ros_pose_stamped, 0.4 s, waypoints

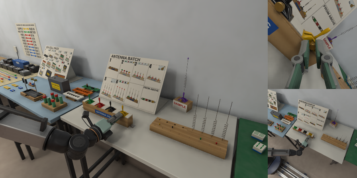R 625 588 60, 0 100 0, 53 0 85, 10. Base. Camera 1034 119 476, -51 76 -41, 83 55 -2
pose: {position: {x: 0.6254, y: 0.5875, z: 0.0599}, orientation: {x: -0.195, y: -0.679, z: -0.681, w: 0.192}}
gripper: {position: 0.0104}
base: {forward: 0.0000, left: 0.0000, turn_left: 0.000}

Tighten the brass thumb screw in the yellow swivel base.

pose: {position: {x: 0.6253, y: 0.5877, z: 0.0598}, orientation: {x: -0.543, y: -0.454, z: -0.456, w: 0.540}}
gripper: {position: 0.0067}
base: {forward: 0.0002, left: 0.0000, turn_left: 0.000}
